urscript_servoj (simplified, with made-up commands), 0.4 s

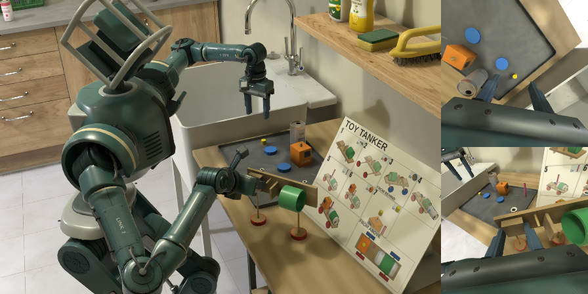R joints 46 47 -56 133 -119 50 7, 382 -7 146, 32 79 -52, 93 -37 0, 39. L joints 110 94 -101 122 -87 98 -89, 321 419 146, 0 0 -100, -89 46 0, 62. Torso joints 319. Base. Camera 652 -1309 1005, -23 84 -49, 97 22 -7
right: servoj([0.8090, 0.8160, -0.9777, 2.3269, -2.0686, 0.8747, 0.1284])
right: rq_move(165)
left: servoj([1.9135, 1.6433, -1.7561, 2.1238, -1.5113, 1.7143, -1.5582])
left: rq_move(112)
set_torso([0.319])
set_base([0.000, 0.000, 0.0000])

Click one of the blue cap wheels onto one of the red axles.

right: servoj([0.7474, 0.8447, -0.9859, 2.3813, -2.1483, 0.8676, 0.1690])
right: rq_move(189)
